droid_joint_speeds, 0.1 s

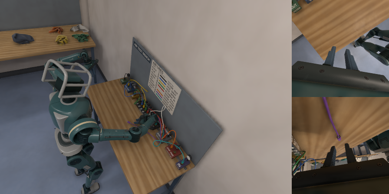R joints 81 24 -105 53 141 -79 74, 508 -95 78, -40 59 -70, -84 -55 2, 27. L joints 106 102 -82 121 -73 97 155, 312 415 283, 19 -22 -96, -73 -68 1, 27. Torso joints 464. Base. Camera -43 -875 1344, 44 56 -70, 85 -51 13

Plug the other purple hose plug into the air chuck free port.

[-0.04, 0.08, -0.01, 0.55, -0.14, 0.55, 0.29, 0.76, 0.00, 0.00, 0.00, 0.01, 0.00, 0.00, 0.00, 0.75, 0.000, 0.000, 0.000, 0.00]
